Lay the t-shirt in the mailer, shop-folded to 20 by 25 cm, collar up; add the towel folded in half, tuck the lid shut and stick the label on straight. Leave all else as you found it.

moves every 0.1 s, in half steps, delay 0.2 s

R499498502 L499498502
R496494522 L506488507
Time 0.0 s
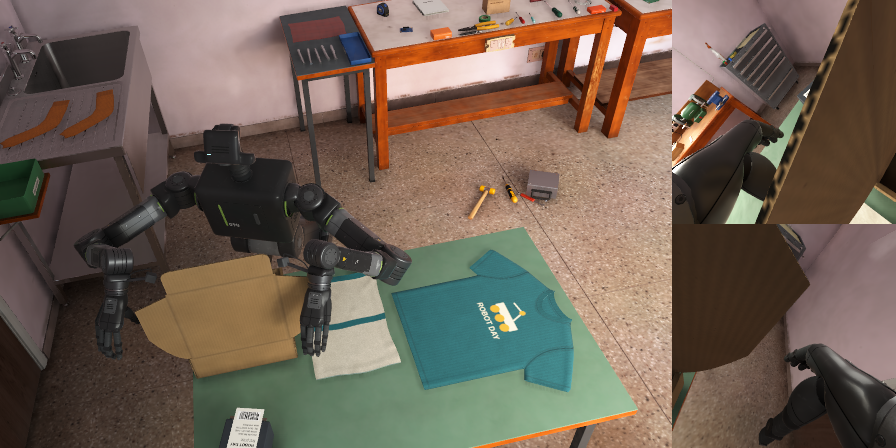C543 R332825486500600500478500403096t515488623i521606624m504606625r487607622l472604602e290812563 L461821480500600500522500598096t515512623i521394624m504394625r487393622l472396602e515822540

R489490553 L517472510e510482506
R485484576 L525456516e518468512
R484482585 L527452517e518466512
R487486584 L526460526e522470519
R492492585 L523474539e532472533
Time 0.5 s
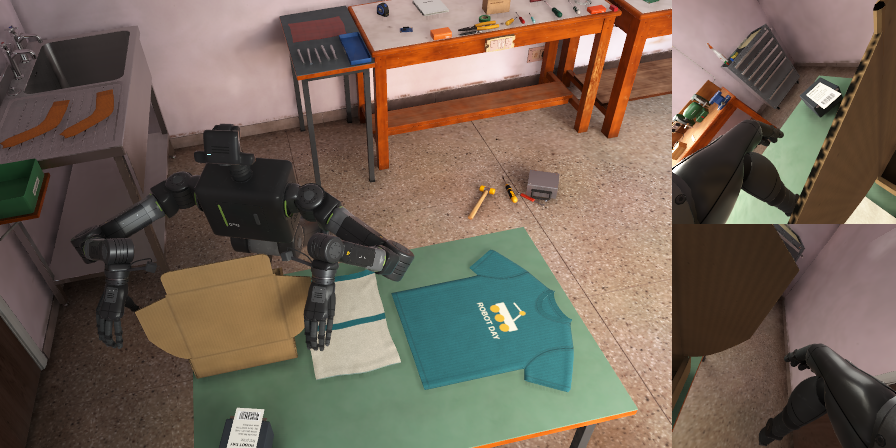C543 R330823498500600500478500403096t515488623i521606624m504606625r487607622l472604602e284812570 L465814483500600500522500598096t515512623i521394624m504394625r487393622l472396602e518817541

R496494584e465482553 L520482551e536476540
R497494588e464478557 L519486555e534482543
R497492588 L517484555
R497494588 L517486555
R497496565e480486543 L513488542
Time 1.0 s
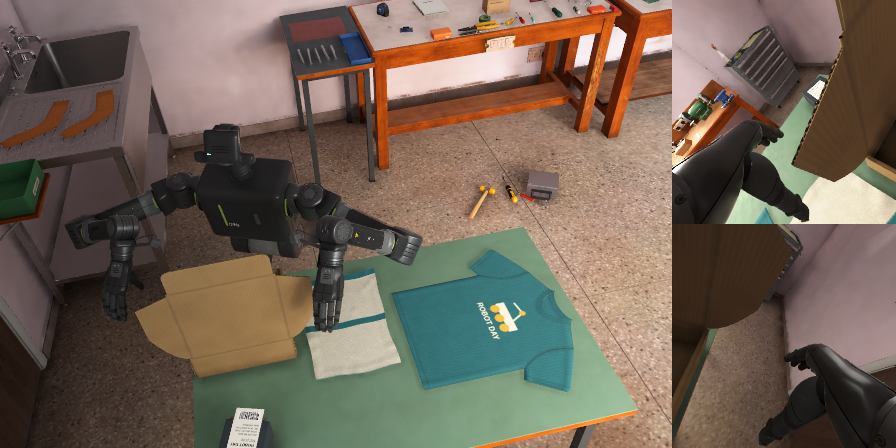C543 R328822517500600499478499403096t515488623i521606624m504606625r487607622l472604602e277810581 L470810492500600500522500598096t515512623i521394624m504394625r487393622l472396602e524812549

R499498535 L508494523
hold
hold
hold
hold
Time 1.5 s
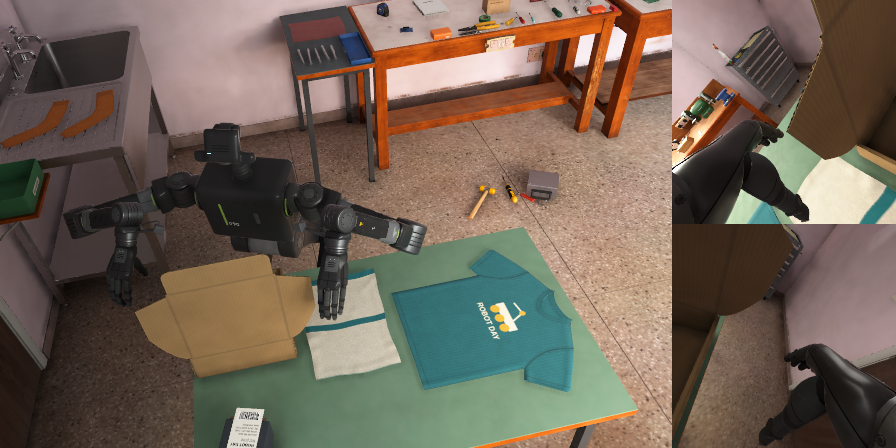C543 R328821528500600500478500403096t515488623i521606624m504606625r487607622l472604602e273808589 L472809499500600500522500598096t515512623i521394624m504394625r487393622l472396602e529810555

L499496502
R499496502 L499494504
R499494502 L499494504
hold
R499498504
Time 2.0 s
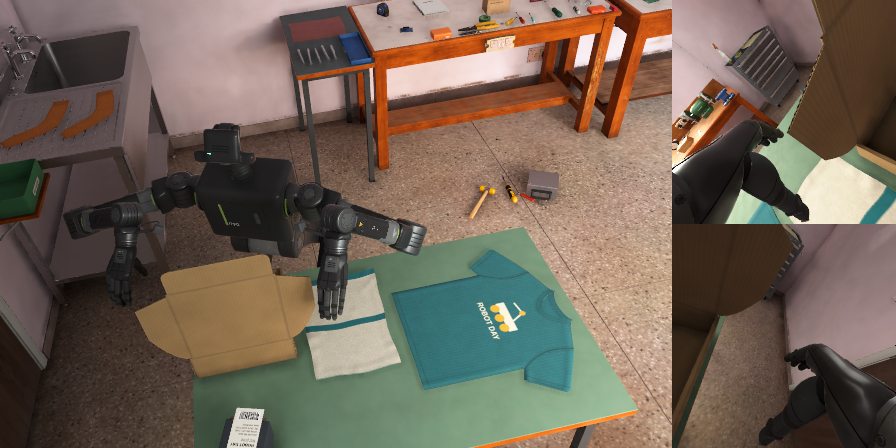C543 R328821528500600500478500403096t515488623i521606624m504606625r487607622l472604602e273808589 L472808499500600500522500598096t515512623i521394624m504394625r487393622l472396602e529810555

hold
hold
hold
B499504502
B497510504
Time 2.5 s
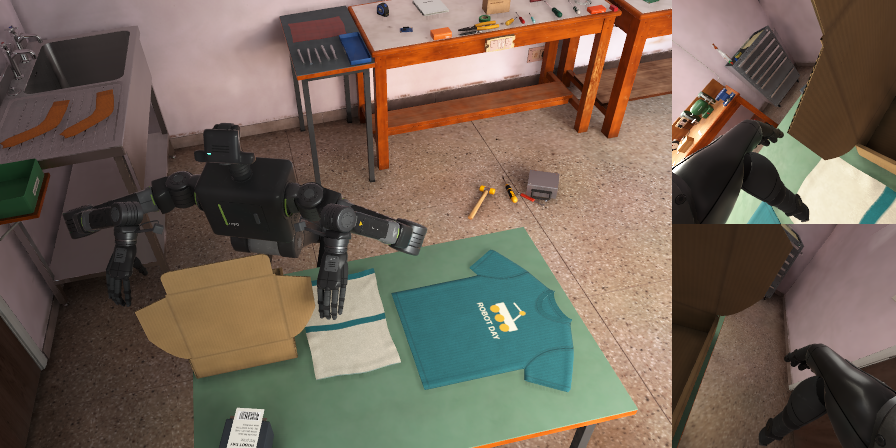C543 R328821528500600500478500403096t515488623i521606624m504606625r487607622l472604602e273808589 L472808499500600500522500598096t515512623i521394624m504394625r487393622l472396602e529810555

B494518507
B492525510
B490531513
B488537515
B485543517
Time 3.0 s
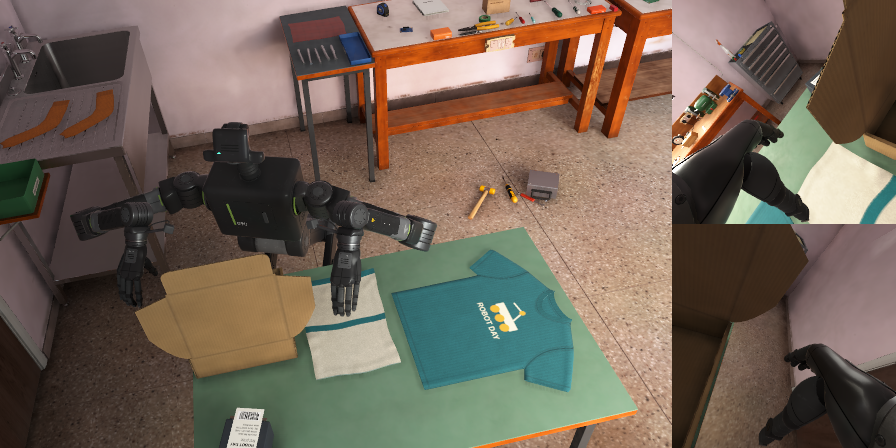C543 R339821527500600500480500402096t515488623i521606624m504606625r487607622l472604602e280808587 L483808502500600500520500598096t515512623i521394624m504394625r487393622l472396602e537810558

B484549520
B482554522
R504496501 B481558524
B479561525
B478565527
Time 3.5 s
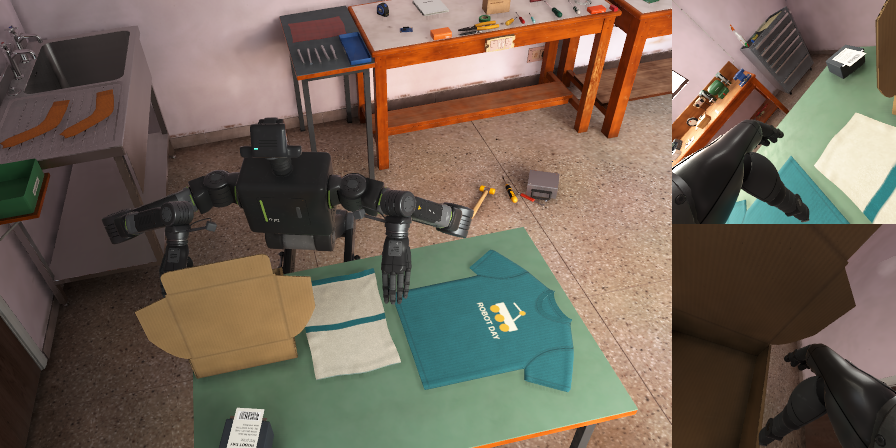C543 R376821525500600500488500401096t515488623i521606624m504606625r487607622l472604602e315808580 L522808512500600500512500599096t515512623i521394624m504394625r487393622l472396602e573810573

B477568528
B477569528
B476571529
B476570529
B476570529
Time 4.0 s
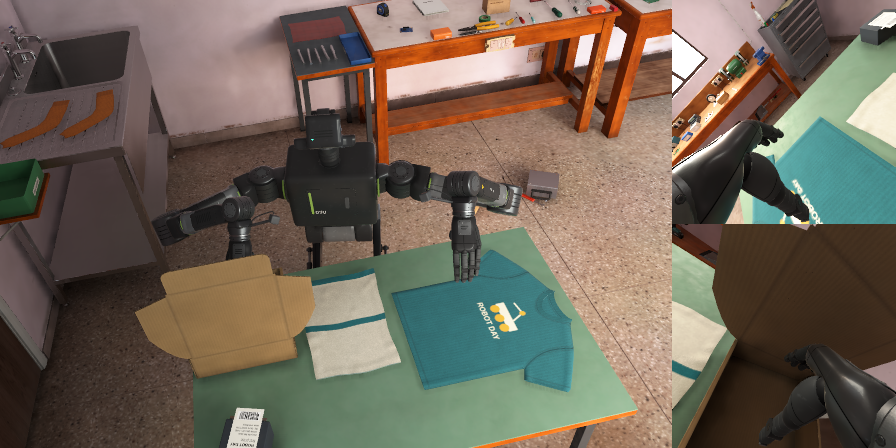C543 R423821528500600500498500400096t515488623i521606624m504606625r487607622l472604602e357808576 L570808529500600500502500600096t515512623i521394624m504394625r487393622l472396602e614810595

B477569528
B477566527
B478564526
B479561525
B481558524
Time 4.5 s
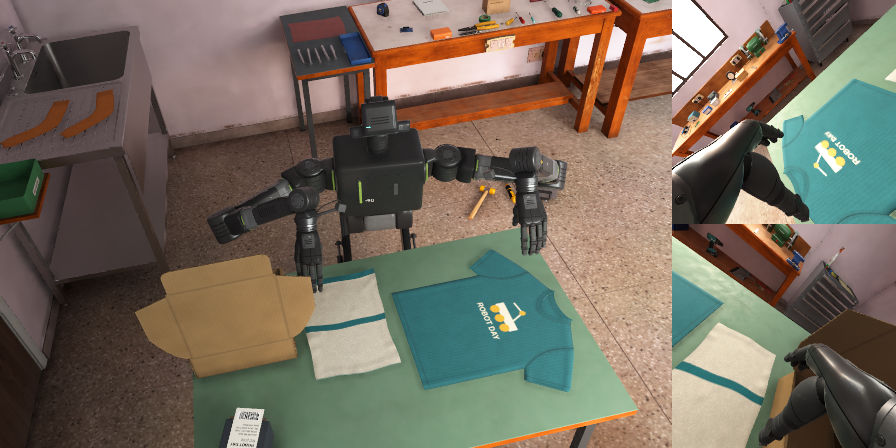C543 R471821535500600500508500400096t515488623i521606624m504606625r487607622l472604602e399808576 L617808551500600500492500600096t515512623i521394624m504394625r487393622l472396602e653810621

B482554522
B484548519
B486543517
B488536515
B490530513
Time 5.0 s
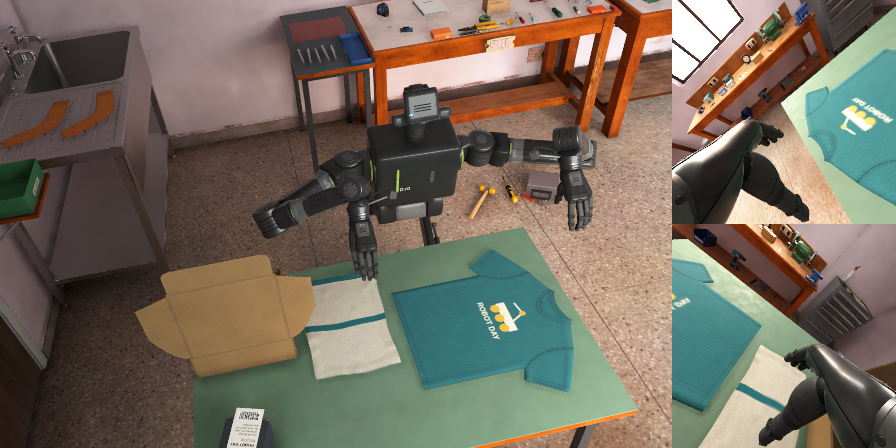C543 R503821543500600500515500401096t515488623i521606624m504606625r487607622l472604602e426808579 L647808570500600500484500599096t515512623i521394624m504394625r487393622l472396602e676810640

B492524510
B495517507
B497510504
hold
hold
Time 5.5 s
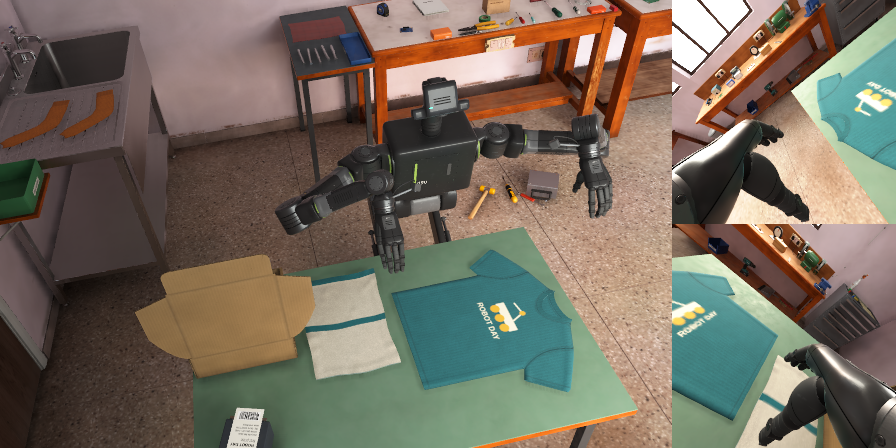C543 R520821548500600500519500402096t515488623i521606624m504606625r487607622l472604602e443808581 L663808580500600500481500598096t515512623i521394624m504394625r487393622l472396602e691810653

hold
hold
hold
hold
hold
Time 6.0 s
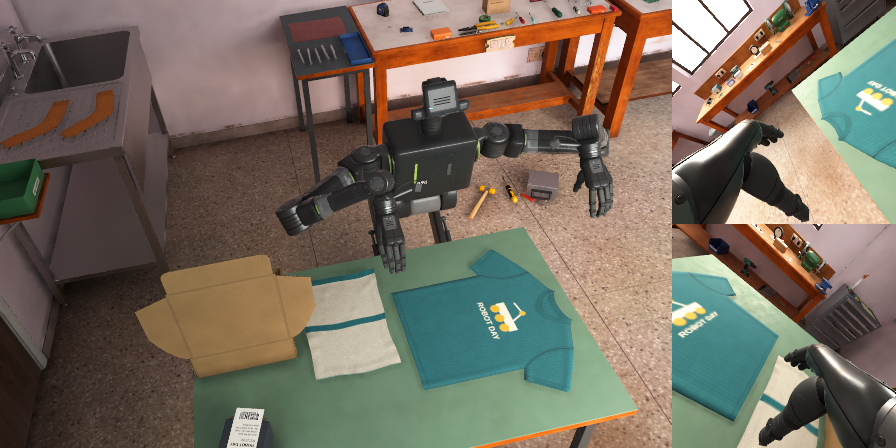C543 R520821548500600500519500402096t515488623i521606624m504606625r487607622l472604602e444808581 L663808580500600500481500598096t515512623i521394624m504394625r487393622l472396602e692810654

hold
R504510476t500504501i500496501m500496500r500496500l500497502 L486516471t500496501i500504501m500504500r500505500l500503502
R512522451t500510501i500490501m500490500r500490500l500493504 L476534440t500490501i500510501m500510500r500510500l500507504
R517532433t500511501i500488501m500488500r500488500l500491504 L468548420t500489501i500512501m500512500r500512500l500509504
R517532431t500513500i500488500m500488500r500488500l501491504 L468546418t500487500i500512500m500512500r500512500l501509504
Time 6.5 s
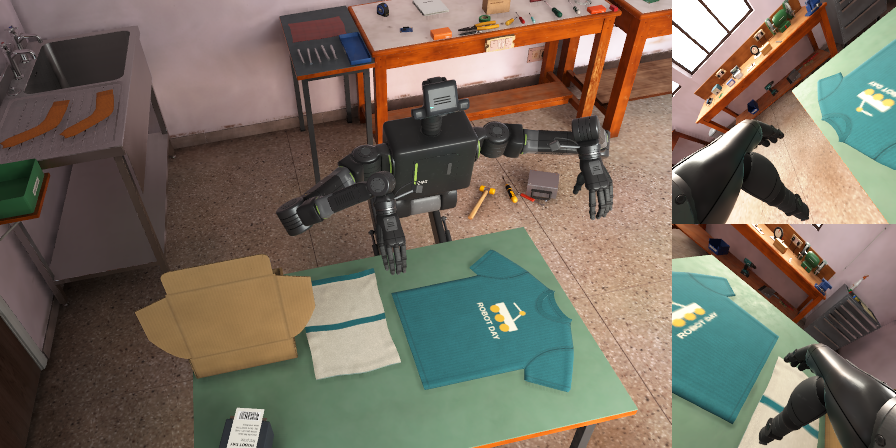C543 R520822545500600500519500402096t515490624i521603625m504604625r488604622l472603603e445808581 L662810577500600500481500598096t515510624i521397625m504396625r488396622l472397603e692811653

R518530435t500512500i500489500m500488500r500488500l501492503 L468544420t500488500i500511500m500512500r500512500l501508503
R516528438t500505500i500498500m500499500r500494500 L469542423t500494500i500502500m500502500r500506500
R516526438t501519499i500490500m500494500r500495500l500494501 L469544423t501480499i500510500m500506500r500505500l500506501
R516528438t500502500i500497500m500496500 L467546422t500498500i500503500m500503500r500502500
R516528436t500512499i500493499m500494499l500498500 L469546421t500488499i500507500m500506500l500502500
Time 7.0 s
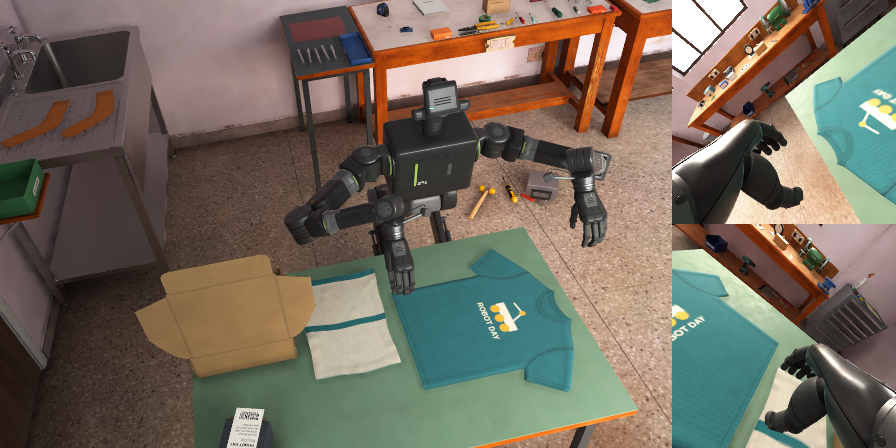C543 R525830528500600501519501402066t515507624i521587626m504589625r488587622l473590609e450812576 L654822557500600501481499598065t515492624i521413626m504411625r488413622l473410609e687818635

R516530438t499494500i500502500m500499500 L469544423t499507500i500498500m500501500
R516530438 L469544423
R516528438 L469544423
R518528435 L469546421
R516530438 L469546423
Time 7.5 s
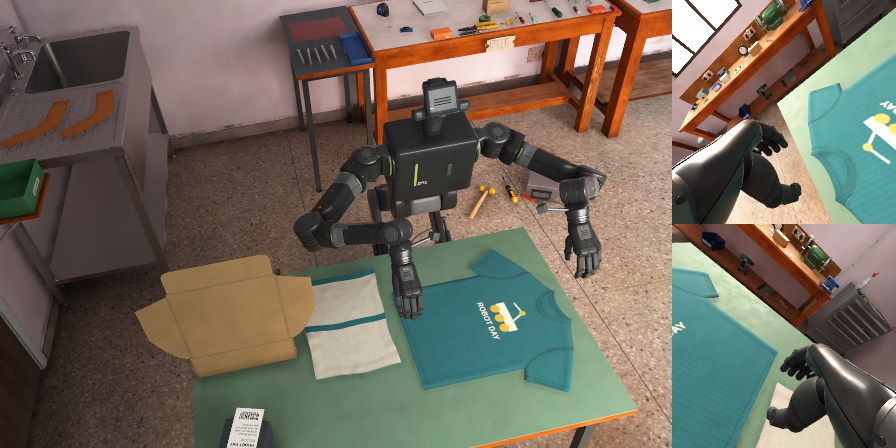C543 R529838512500600501519501402058t515511624i521584626m504584625r488585622l473587609e457816572 L646834537500600501481499598057t515489624i521417626m504416625r488415622l473413609e679824620

R514536451 L477548438
R509542464 L486548456
R509546471 L491550467e484516488
R509548471 L491548467
R509548471 L491550465
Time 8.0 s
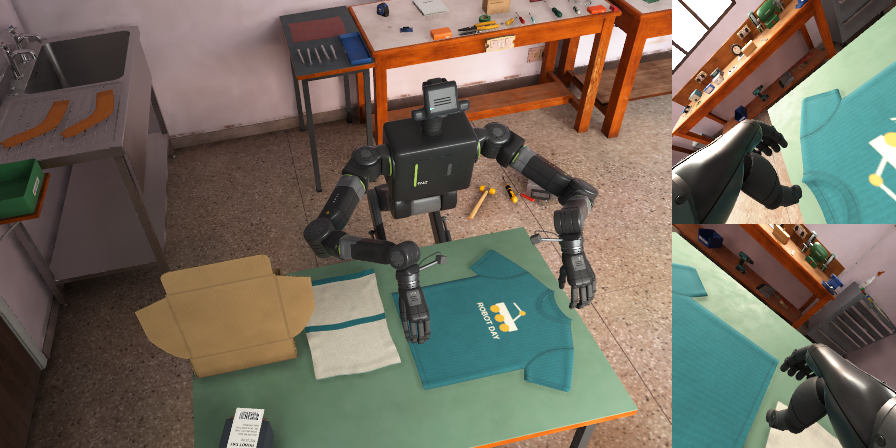C543 R533849498500600501519501402059t514510624i521584626m504585625r488585622l473587609e466820568 L641848520500600501481499598059t515490624i521416626m504416625r488415622l473413609e669829609

R509548471 L490552463
R509548471 L491552465
R509544473 L492546469
R504528482 L495528481
L496512493
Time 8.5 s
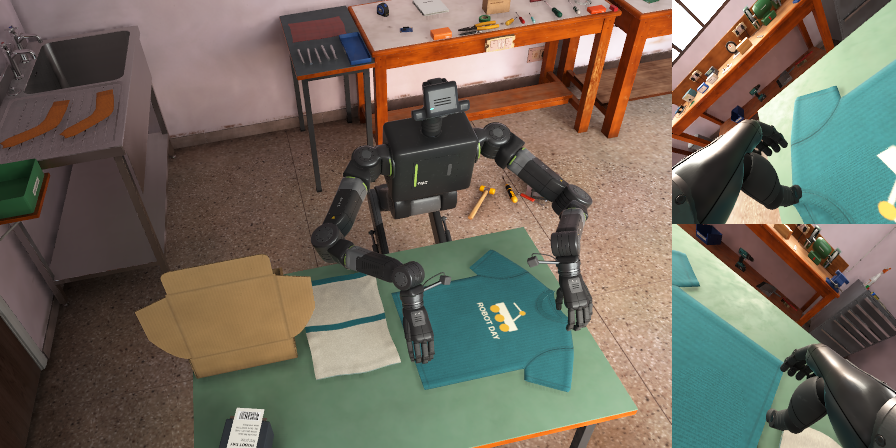C543 R535861490500600501519501402059t514510624i521584626m504585625r488585622l473587609e471824566 L638861511500600501481499598059t515490624i521416626m504416625r488415622l473413609e663833605

hold
hold
R501498502
hold
hold
R502498501 L502498501
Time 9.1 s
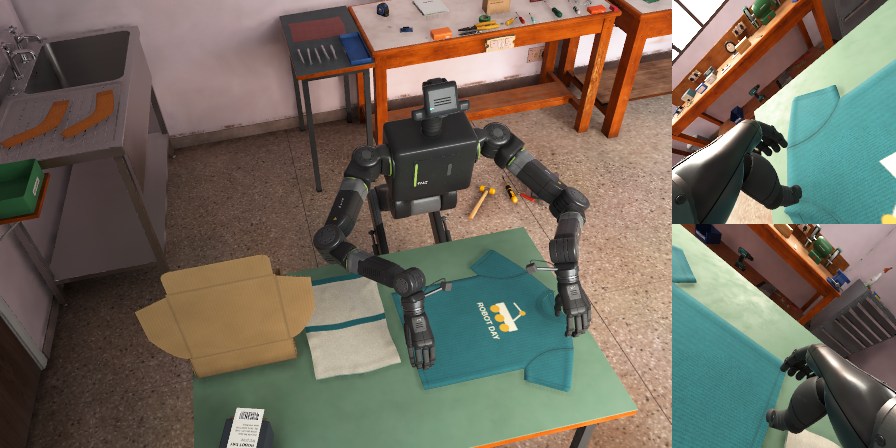C543 R535862489500600500519500402059t514510624i521584626m504585625r488585622l473587609e472825566 L638862510500600500481500598059t515490624i521416626m504416625r488415622l473413609e662834605

hold
hold
hold
R501508502 L501508502
R501518502 L501518502
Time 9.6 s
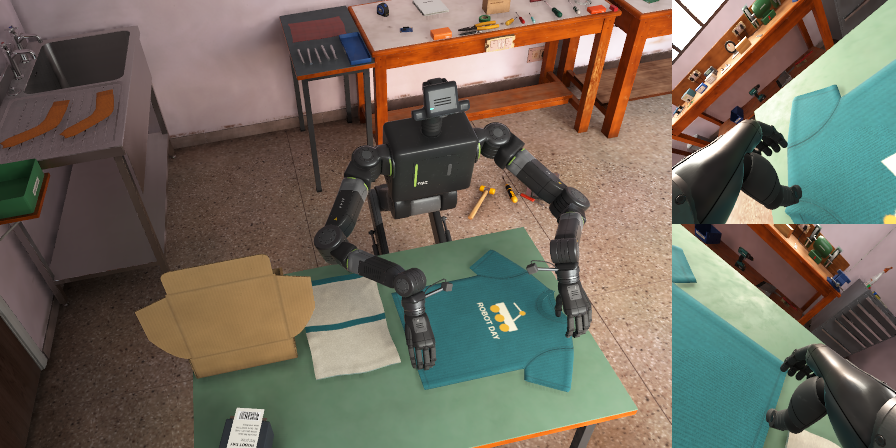C543 R536863489500600500519500402059t514510624i521584626m504585625r488585622l473587609e472825566 L638863510500600500481500598059t515490624i521416626m504416625r488415622l473413609e662834605

R501526502 L501526502
R501524502 L498524501
R501524502 L498524501
R501522502 L499522502
R501518502 L501518502
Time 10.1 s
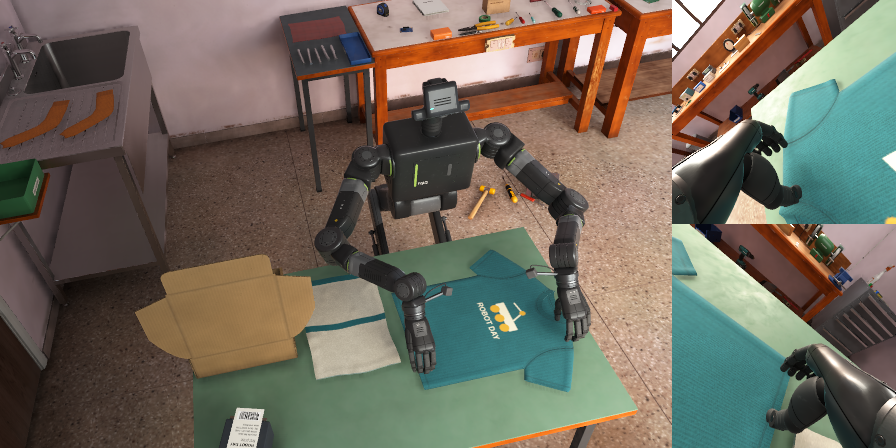C543 R536869489500600500519500402059t514510624i521584626m504585625r488585622l473587609e472827567 L638868510500600500481500598059t515490624i521416626m504416625r488415622l473413609e662837606

R499512502 L501510502
R499508502 L501506502
R499506502 L499506502
hold
hold
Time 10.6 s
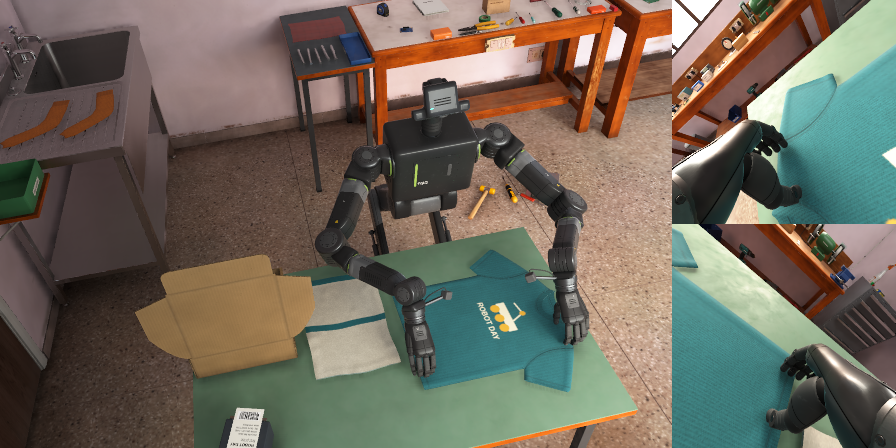C543 R536872489500600500519500402059t514510624i521584626m504585625r488585622l473587609e472829567 L638872510500600500481500598059t515490624i521416626m504416625r488415622l473413609e662838606

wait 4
R499496502
hold
hold
hold
R499500502 L501500502
R499504502 L501502502
L501502502
hold
Rt501499500
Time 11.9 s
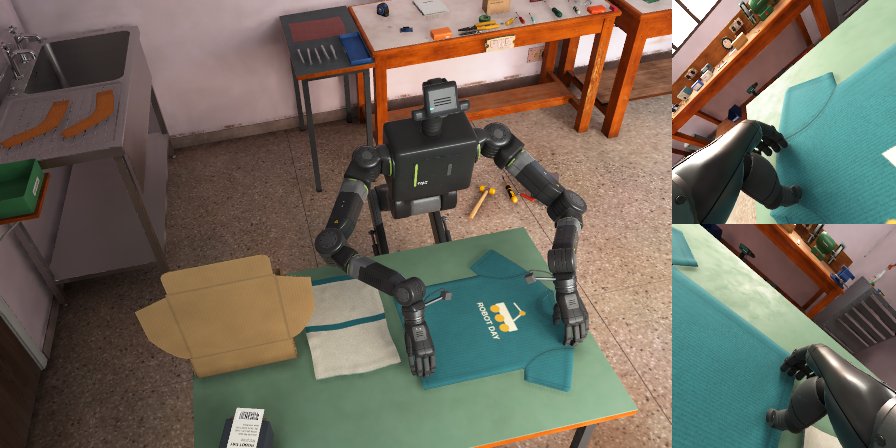C543 R536873489500600500519500402059t515510624i521584626m504585625r488585622l473587609e472829567 L638873510500600500481500598059t515490624i521416626m504416625r488415622l473413609e662838607

L500500500
hold
Ri500501499 Li500499499
R501502502 L499500502
R501506502500500500500 L499504502
Rt500499500 Lt501500500i500499500
R499506502 L501504502
hold
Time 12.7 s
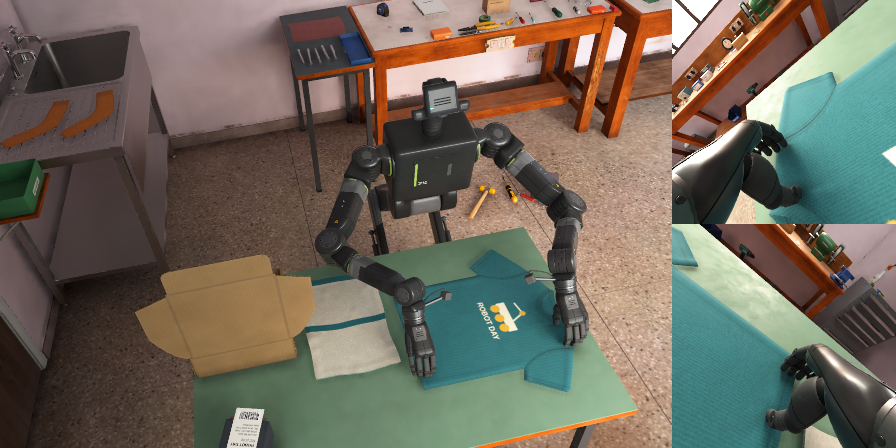C543 R536873489500600500519500402060t515509624i521585625m504584625r488585622l473587609e472829567 L638873510500600500481500598060t515490624i521416625m504416625r488415622l473413609e661839607

Ri500499501 Lt501501500
hold
Rt500503500i500496500m500497500r500497500l500497500 Lt500497500i500503500m500503500r500503500l500503500
R499504502t500505500i500495500m500495500r500495500l500494500 Lt500495500i500506500m500505500r500505500l500506500
Ri500495500r500495500 L499502502r500505500
Rt500505500i500495500m500495500r500495500l500495500 Lt500495500i500505500m500505500r500505500l500505500
Rt500505500i500495500m500495500r500495500l500495500 Lt500495500i500505500m500505500r500505500l500505500
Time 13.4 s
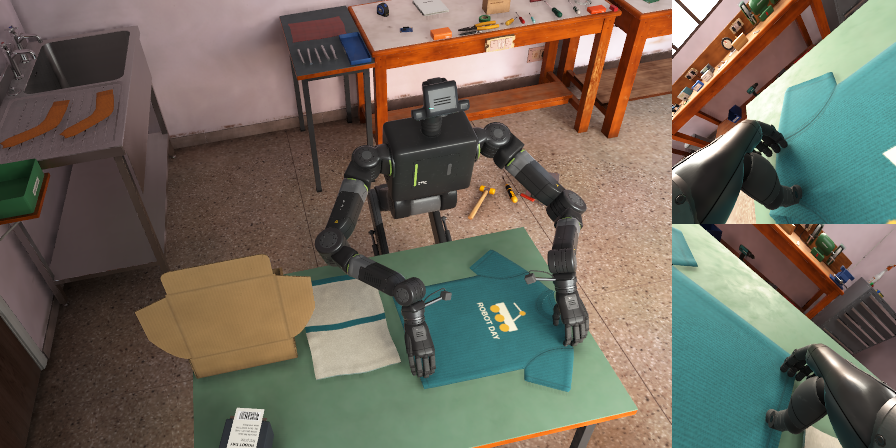C543 R536873489500600500519500402056t515510624i521581625m504581625r488581622l473582609e472829567 L638873509500600500481500598055t515489624i521419625m504419625r488419622l473418609e661839607

Rt500505500i500495500r500495500l500495500 Lt500495500r500505500l500505500
Rt500505500i500495500m500496500r500495500l500495500 Lt500495500i500504500m500504500r500505500l500505500
Rt500505500i500495500m500496500r500495500l500495500 Lt500495500i500504500m500504500r500505500l500505500
Rt500505500i500495500m500496500r500495500l500495500 Lt500495500m500504500r500505500l500505500
Rt500505500i500495500m500496500r500495500l500495500 Lt500495500i500504500m500504500r500505500l500505500
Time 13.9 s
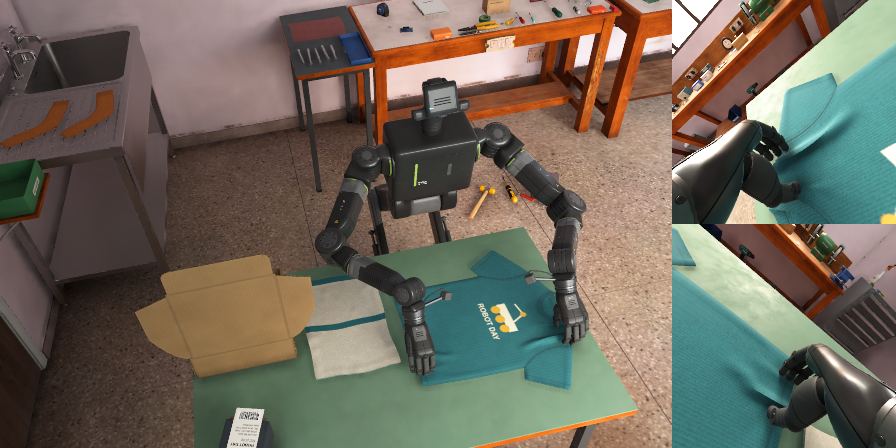C543 R536873489500600500519500402046t515514624i521576625m504575625r488574622l473575609e472829567 L638873510500600500481500598046t515485624i521424625m504424625r488425622l473425609e661839607

Rt500505500i500495500m500496501r500495500l500495500 Lt500495500m500504500r500505500l500505500
Rt500505500i500495500m500496501r500495500l500495500 Lt500495500i500504500m500504500r500505500l500505500
Rt500506500i500494500m500496500r500495500l500495500 Lt500495500m500504500r500505500l500505500
R499504502t500506500i500494500m500495500r500495500l500495500 Lt500494500i500503501m500504501r500505500l500505500
Rt500506500i500494500m500495500r500495500l500495500 Lt500494500i500503501m500504501r500505500l500505500
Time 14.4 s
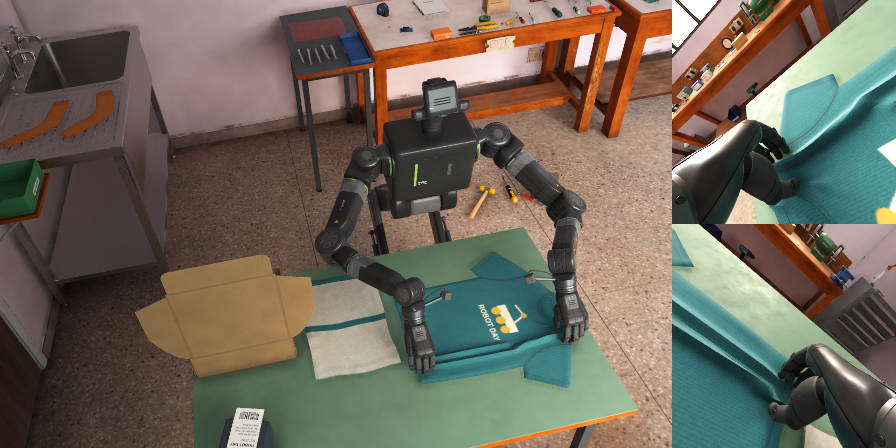C543 R536873489500600500519500402034t515519624i521568626m504568625r488565622l472566609e472829567 L638873510500600500481500598034t515480625i521430625m504431625r488434622l472434609e661839606

Rt500506500i500494500m500495500r500495500l500495500 Lt500494500i500504500m500505500r500505500l500505500
Rt500507500i500493500m500495500r500495500l500495500 Lt500494500i500506500m500506500r500505500l500505500
Rt500507500i500493500m500495500r500494500l500495500 L501504502t500493500i500506500m500506500r500505500l500505500
Rt500507500i500493500m500495500r500494500l500495500 Lt500493500i500505500m500506500r500505500l500505500
Rt500507499i500492499m500495500r500494500l500495500 Lt500493500i500506500m500506500r500505500l500505500
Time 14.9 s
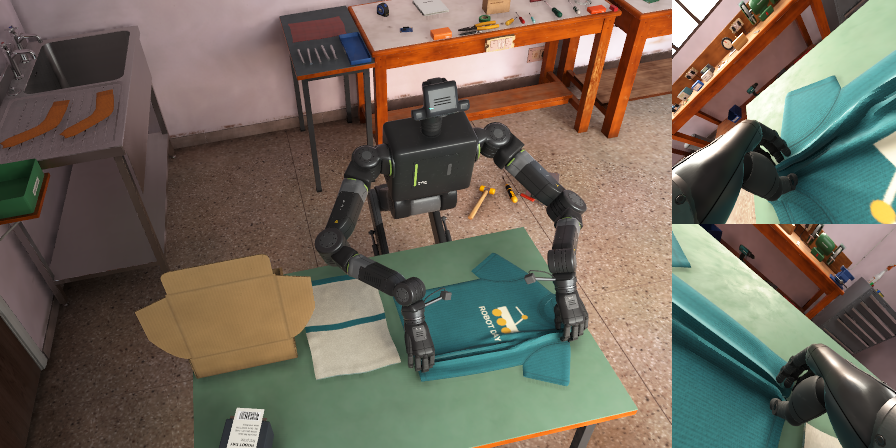C543 R536872489500600500519500402021t515525625i521561626m504561625r488558622l472559609e472829567 L638873510500600500481500598023t515474625i521435626m504437626r488441622l472441609e661839606

Rt500508500i500492499m500495500r500494500l500495500 Lt500492500i500506500m500506500r500505500l500505500
Rt500507500i500493499m500495500r500494500l501495500 Lt500492499i500506499m500506499r500506500l500505500
Rt500507499i500494498m500495500 Lt500491499i500507499m500506499r500506500
Rt500503499m500495500 Lt500491499i500506500m500506499
Rm500494500l500499500 Lt500497499m500506499l501501500
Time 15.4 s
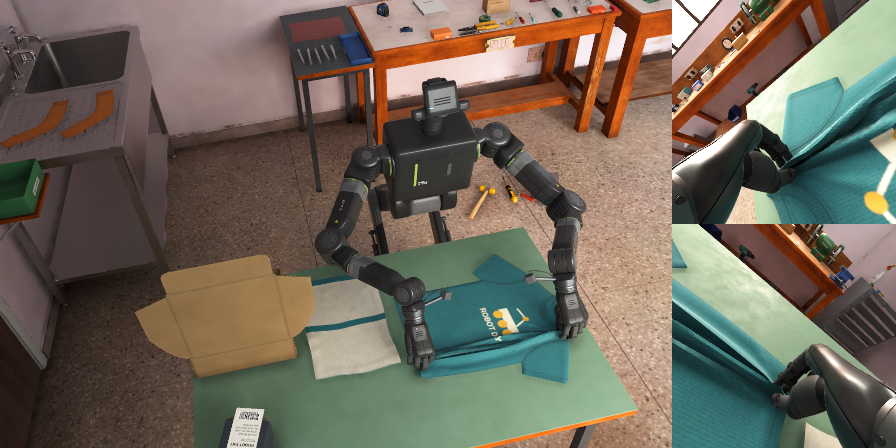C543 R536872489500600500519500402005t515532625i521551626m504554626r488549622l472551609e472829567 L638873510500600500481500598006t515466625i521444626m504446626r488449622l472449609e661838606

Rt501513496i499496498m500498498 Li500507499m500506499
Rt503529489i498488495m500495496 Lt501486496i499507498m500504498
Rt505542479i497480490m501492494 Lt503469489i498514494m500507496
Rt506544477i497478489m501490494 Lt505456478i498520489m501510493
Ri497477488 Lt507453474i498524487m501512492
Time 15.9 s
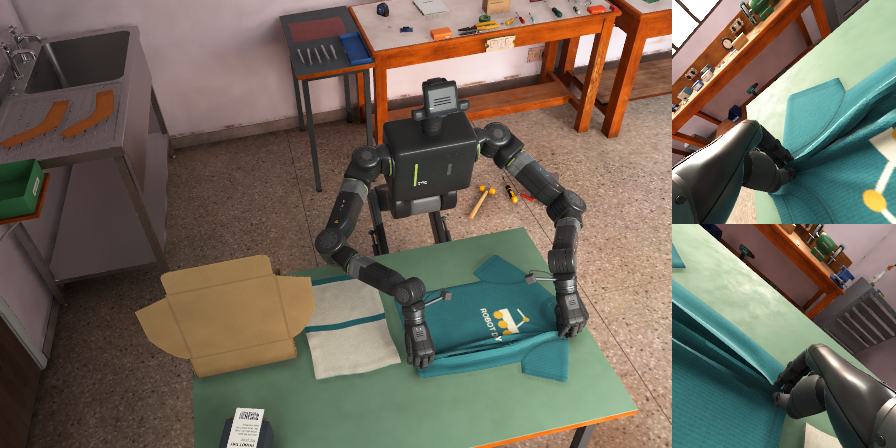C543 R536873489500600500519500402000t515535625i521550625m504551625r488547622l472549609e472829567 L638873509500600500481500598001t515465626i521449626m504450626r488453622l473451609e661838606

Ri497476488m500489494 Lm501514492
hold
Rt506541476
Ri497475487
L501504502
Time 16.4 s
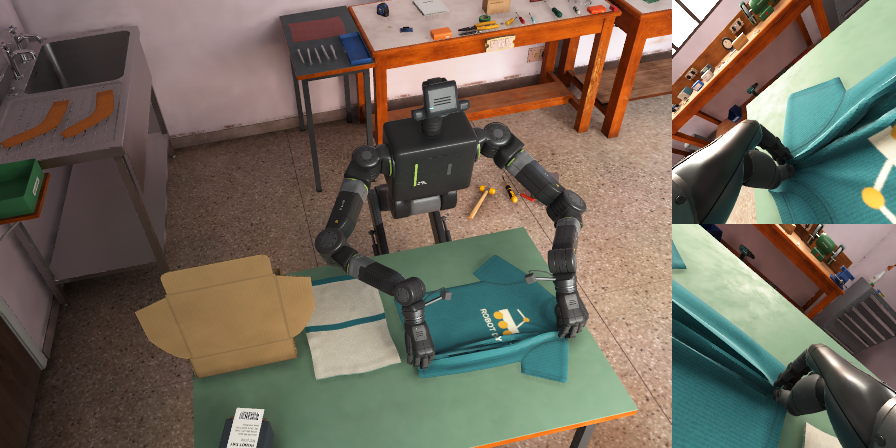C543 R536873489500600500519500402000t515538625i521552626m504551625r488547622l472549609e472829567 L638873510500600500481500598000t515462625i522447626m505447626r488453622l473451609e661838606

R498496501 L501496502
R498490501 L501490502
R499482502m501488494 L501482502
R499478502t505540477 L499476502
R501476502 L499474504
R501476502 L499476502
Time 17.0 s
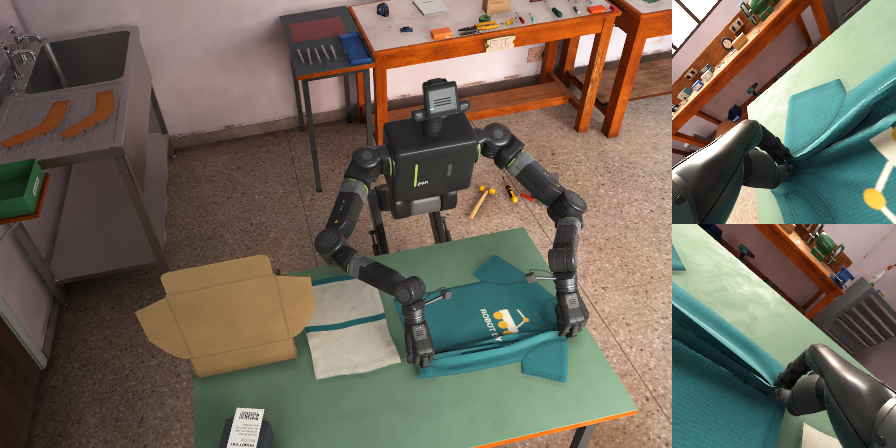C543 R536871489500600500519500402000t516539624i522552626m506551625r488547622l472549609e472829567 L638871509500600500481500598000t515461625i522447626m505447627r488453622l473451609e661838606

R500470500498500501500 L500470500498500499500e503484495
R499462498496500499500 L499462498496500499500e505482497
R499458498493500498500 L501458498493500498500
R499458498493500498500 L501458498493500498500
R501458498494500500500 L501458496493500498500
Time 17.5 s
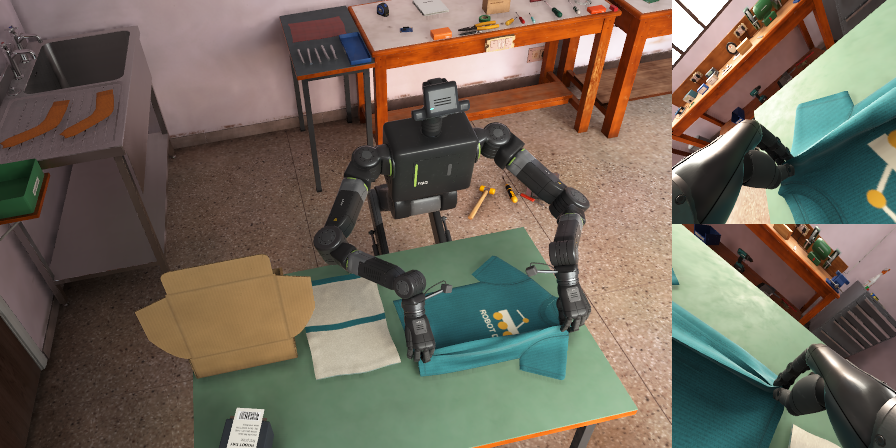C543 R536864489500600498519498402000t516539624i522552626m508551626r488547622l472549609e472826566 L638864509500600498481502598000t515461625i522447626m505447627r488453622l473451609e662835606

R501458498494500500500 L499460496494500500500
R501460498493500498500 L499458498494500500500
R499458498493500498500 L499458498494500500500
R501458498493500498500 L501458498493500498500
R501458498494500500500 L501460498493500498500
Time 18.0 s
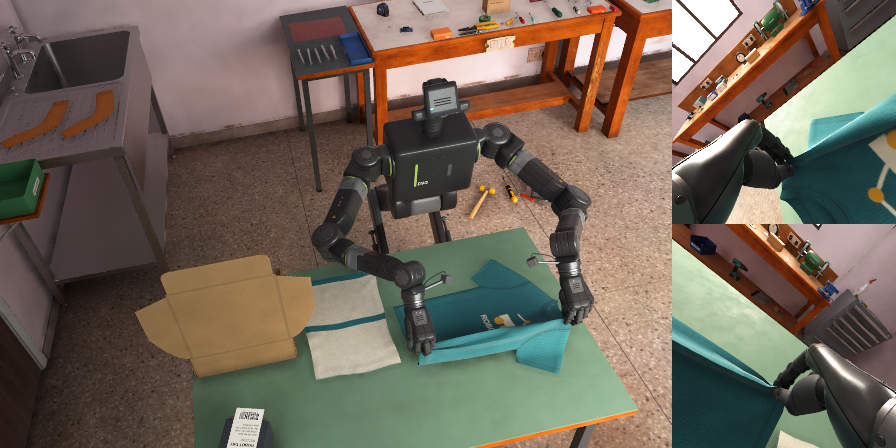C543 R536853487502600492519491402000t516539624i522552626m508551626r488547622l472549609e470822566 L639853508502600492481508598000t515461625i522447626m505446627r488454622l473451609e663831605

R501460498494500500500 L501458498493500498500
R501460498494500500500 L501460498494500500500
R500474500496500499500 L499472498
L498488501498500501500
hold
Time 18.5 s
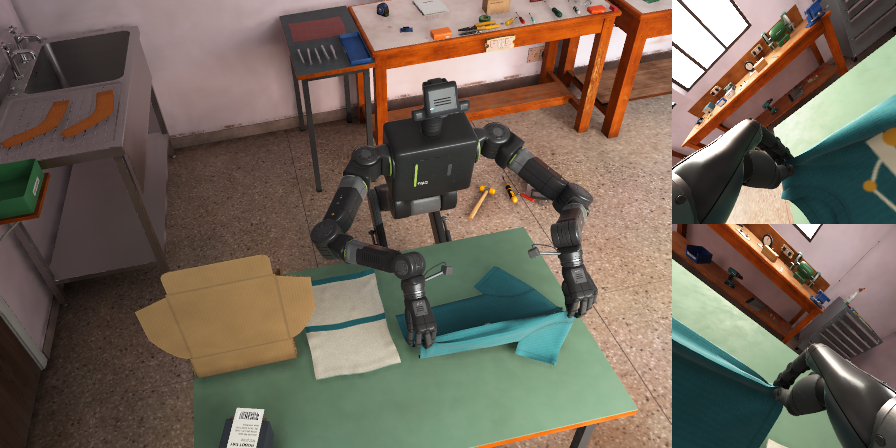C543 R537844486503599487519487403000t516539624i522552626m508551626r488547622l472549609e470819565 L639844506503599487481513597000t515461625i522447626m505446627r488453622l473451609e664828604

hold
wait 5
R500478494494500500500 L503480495496500499500
R503460487489500499500 L503462487489500499500
R504448482487500497500 L504448482487500497500
R504452482489500497500 L502450483487500497500
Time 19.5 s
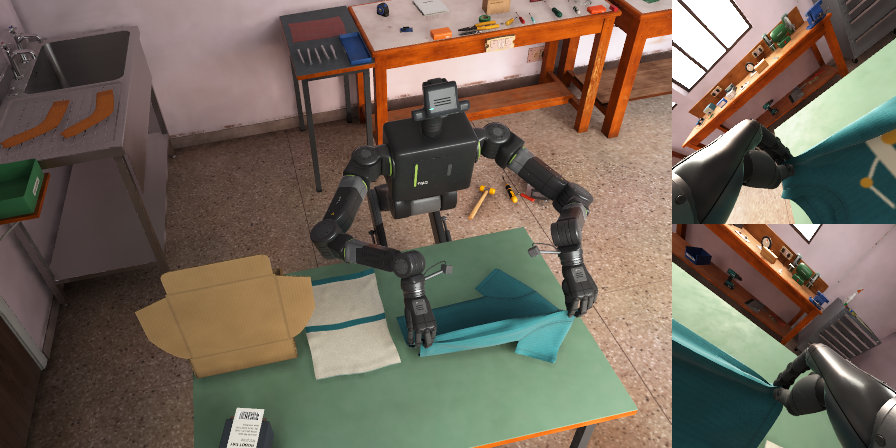C543 R536843486503599486519485403000t516539624i522552626m508551626r488547622l472549609e470818565 L639843506503599486481514597000t515461625i522447626m505446627r488453622l473451609e664828604

R504452482489500497500e511492495 L504452482489500497500e495478491
R504452482487500497500e511494495 L504452482487500497500e495478491
R504452484487500497500 L504452484487500497500
R502452483487500497500 L504450484487500497500
R504452482487500497500 L504452482487500497500
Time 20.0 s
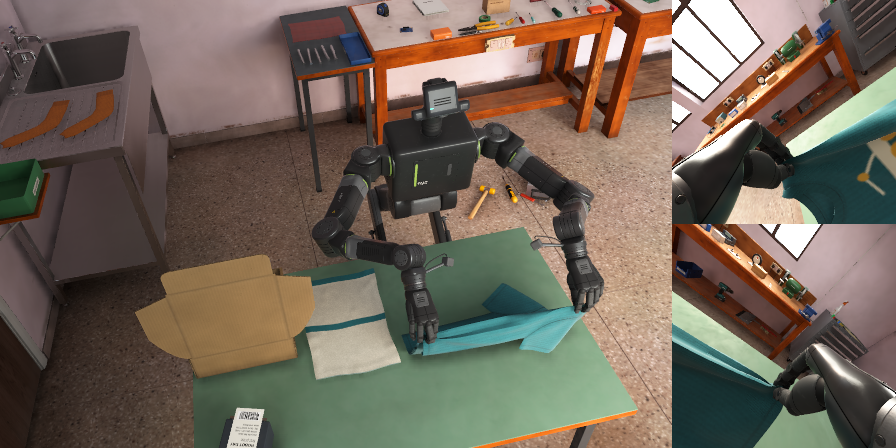C543 R538831480505597475519475405000t516539624i522552626m508551626r488547622l472549609e472815564 L640831500505597476481525595000t515461625i522447626m505446627r488453622l473451609e663823601

R504450482487500497500 L504450482487500497500
R504452484487500497500 L502452483489500497500
R502450485487500497500 L502452483487500497500
R502450483487500497500 L502452483487500497500
R502452483489500499500 L505454486487500497500
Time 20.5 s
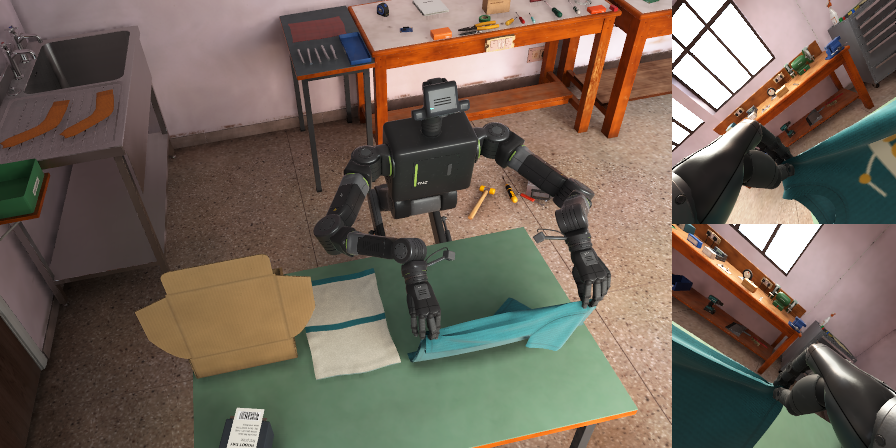C543 R538820475507593465518465408000t516539624i522552626m508551626r488547622l472549609e474811563 L641820495507594466482535592000t515461625i522446626m505446627r488454622l473451609e661819599

R503454487489500499500 L503452489489500497500
R502458493491500498500 L502458493491500498500
R501460498491500498500 L501458496491500498500
R501458498491500498500 L501458496491500498500
R501458496491500498500 L501458496491500498500
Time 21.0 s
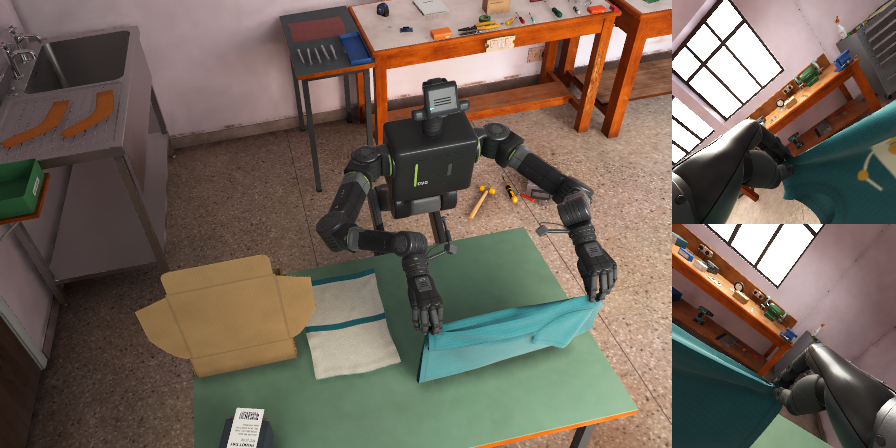C543 R539809471508590457518456412000t516539624i522552626m508551626r488547622l472549609e476807562 L642809491509590457483544588000t515461625i522446626m505446627r488454622l473451609e659815597

R499458496491500498500 L501460496491500498500
R499458496491500498500 L501460496491500498500e497480495
R501458496491500498500 L499458496491500498500
R501460496491500498500 L499458498491500498500
R501458496491500498500 L501458498491500498500
